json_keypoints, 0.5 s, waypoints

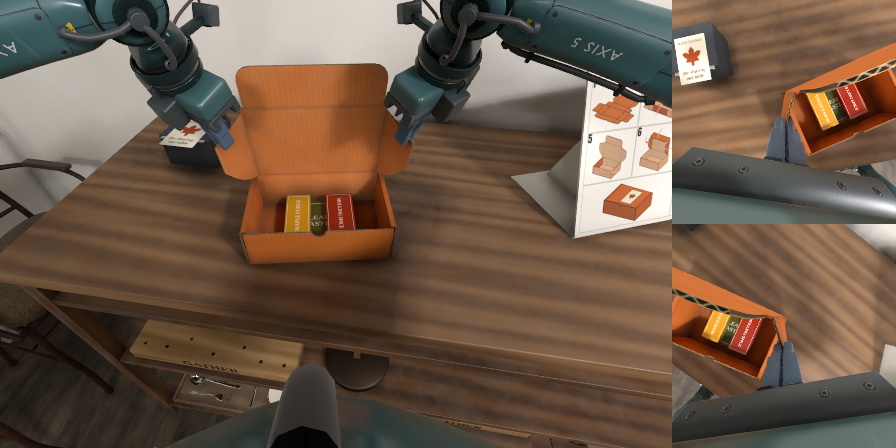R 550 -141 189, 39 12 -91, 57 -81 13, 2. L 553 133 190, 39 -13 -91, -60 -79 -14, 2. Base. Head -4 45. Camera 111 -6 444, 71 -5 -71, -7 -100 0
{"right": {"points": [503.3, -155.7, 298.9, 543.4, -132.6, 187.7, 555.8, -150.2, 190.6]}, "left": {"points": [506.9, 148.8, 299.3, 547.0, 124.3, 188.4, 559.9, 141.5, 191.4]}, "base": [0.0, 0.0, 0.000], "head": [-0.068, 0.786]}

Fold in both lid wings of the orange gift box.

{"right": {"points": [475.8, -128.3, 287.0, 532.0, -114.7, 181.3, 535.5, -134.3, 182.5]}, "left": {"points": [478.5, 123.0, 287.4, 535.4, 106.4, 182.6, 539.5, 126.0, 183.6]}, "base": [-0.1, 0.1, -0.001]}
